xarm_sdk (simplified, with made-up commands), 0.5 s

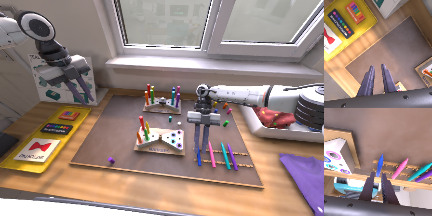R 354 -141 52, -72 2 -69, -2 -100 0, 20. L 460 361 210, 0 0 -100, 87 -50 0, 21. Base. Camera 149 8 528, 68 6 -73, 9 -100 0
right.set_servo_cartesian([353.6, -141.1, 52.4, -179.7, 46.2, -0.8])
right.set_gripper_position(136)
left.set_servo_cartesian([459.7, 360.7, 209.6, 179.7, 0.1, 59.9])
left.set_gripper_position(138)
base.move(0.0, 0.0, 0.0)

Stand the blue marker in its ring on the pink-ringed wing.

right.set_servo_cartesian([353.4, -141.0, 26.7, -179.6, 46.1, -0.8])
right.set_gripper_position(196)
left.set_servo_cartesian([459.7, 360.7, 209.7, 179.7, 0.1, 59.9])
base.move(-0.1, 0.0, 0.0)
